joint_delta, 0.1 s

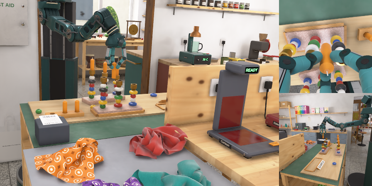R joints -45 72 49 24 -88 147, 498 476 269, 0 0 -100, -11 -99 0, 16, tips 0 -14 152, 15 9 152, -15 9 152. Torso joints 695. Base. Camera 1950 678 525, -97 -5 -26, -7 100 6

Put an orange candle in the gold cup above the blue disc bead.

R451533438496533493485t500509495i488494493m513492493 B500500500
